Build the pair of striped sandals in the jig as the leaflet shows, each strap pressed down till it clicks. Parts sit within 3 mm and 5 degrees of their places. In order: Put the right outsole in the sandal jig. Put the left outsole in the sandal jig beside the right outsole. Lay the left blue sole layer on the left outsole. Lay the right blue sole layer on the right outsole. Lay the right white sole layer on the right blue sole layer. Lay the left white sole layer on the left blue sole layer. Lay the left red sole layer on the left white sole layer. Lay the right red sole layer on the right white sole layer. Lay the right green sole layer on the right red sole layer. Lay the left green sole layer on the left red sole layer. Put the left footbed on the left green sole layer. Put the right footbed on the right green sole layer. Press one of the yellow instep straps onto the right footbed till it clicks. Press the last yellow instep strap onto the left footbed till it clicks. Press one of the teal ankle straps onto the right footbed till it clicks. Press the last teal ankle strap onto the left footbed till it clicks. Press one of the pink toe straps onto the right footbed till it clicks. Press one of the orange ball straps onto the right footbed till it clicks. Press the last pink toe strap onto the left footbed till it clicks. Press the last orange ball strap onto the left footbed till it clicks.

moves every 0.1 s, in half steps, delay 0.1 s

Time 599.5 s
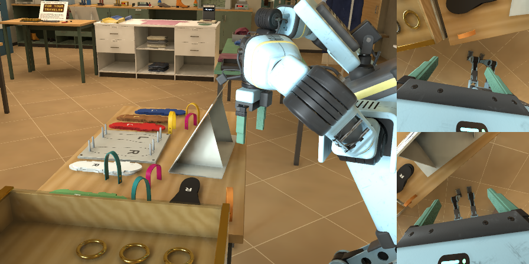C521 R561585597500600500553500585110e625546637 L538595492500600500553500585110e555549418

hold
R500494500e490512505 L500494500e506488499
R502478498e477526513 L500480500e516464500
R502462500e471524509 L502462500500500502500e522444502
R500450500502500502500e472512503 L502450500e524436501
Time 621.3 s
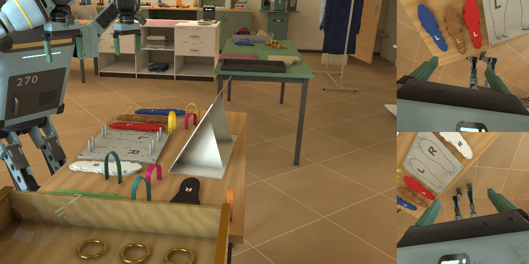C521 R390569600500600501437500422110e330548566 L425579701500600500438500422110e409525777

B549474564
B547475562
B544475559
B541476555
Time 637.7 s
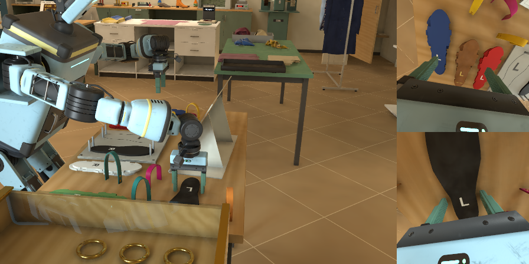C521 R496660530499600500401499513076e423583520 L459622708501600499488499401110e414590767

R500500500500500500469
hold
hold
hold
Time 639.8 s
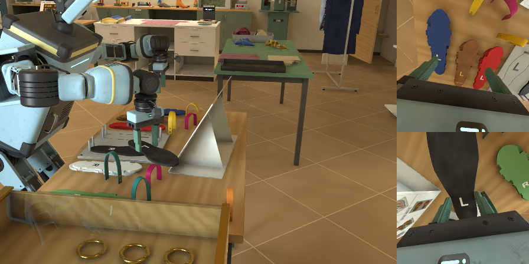C521 R459629548501600500433500425054e399567499 L459622708501600499488499401110e414590767

R406502579500424502500e500494500
R421502591500446502500e530488519
R432502600500470500500e552488533
R446502611500486500500e576490552
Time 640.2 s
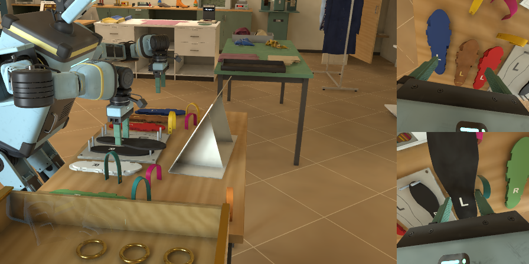C521 R438629565500600500482500402054e399566499 L459622708501600499488499401110e414590767

R459500619500496500500e595488574
R474502632e608488603
R487500642e609490629
R494500648e596490642
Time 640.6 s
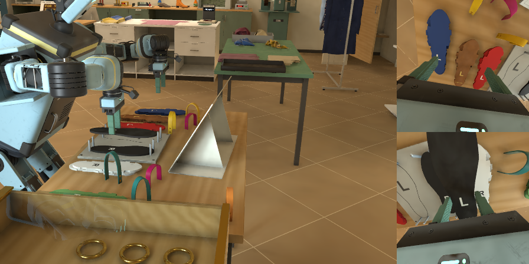C521 R429629591500600499488499401055e419563515 L459622708501600500488500401110e414589767

R496500649500500500500e581498650
R498500649e561496654 L500498500500500500500
R495502641
R499500617
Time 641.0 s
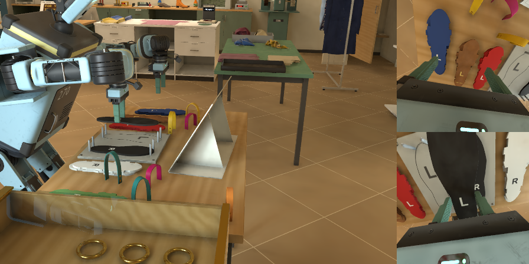C521 R427630623499600499488499401055e437562548 L459622708500600500488500401110e414590767

R499512587
R501532548
R502556518
R502554504
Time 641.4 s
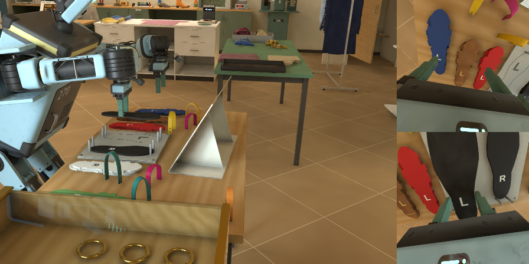C521 R427633642500600499488499401055e440565567 L459622708500600500488500401110e414590767

R502534500
R502516500
R500508500
R500504500
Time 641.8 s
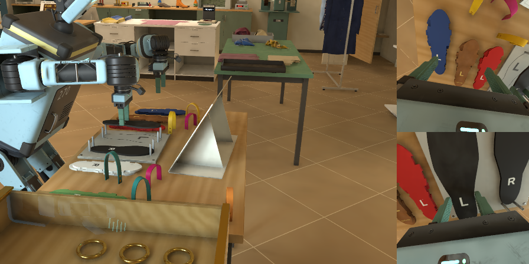C521 R427641643500600500488500401054e441570568 L459622708500600500488500401110e414590767

hold
hold
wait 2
R500500502
R500502504500498498500
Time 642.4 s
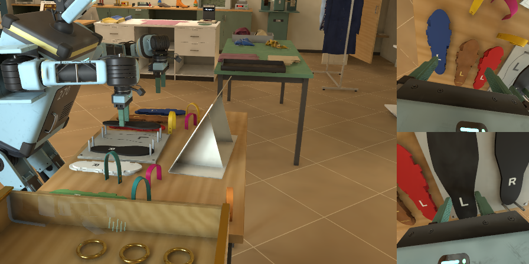C521 R427642643500600500488500401054e441570568 L459622708500600500488500401110e414590767

R500508504
R502516504
R502526502
R500534500
